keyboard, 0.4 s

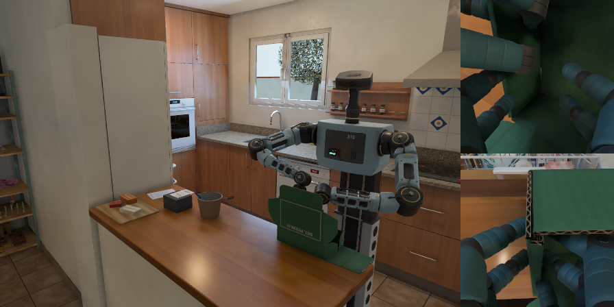R 275 648 1305, -27 91 -32, 72 -3 -70, 4, tips 18 -13 128, 19 8 128, -19 8 128, -19 -12 128. L 272 626 1250, -43 82 37, 56 56 -60, 48, tips 18 31 131, 19 -33 131, -19 -31 131, -19 31 131. Base. Camera 1627, 0 23 97, 100 1 0

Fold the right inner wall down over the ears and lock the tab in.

R> d10 r25 w10 x4 thumb 0 -4 2 index 0 6 3 middle 0 7 3 ring 0 -8 3 L> x14 index 0 1 -1
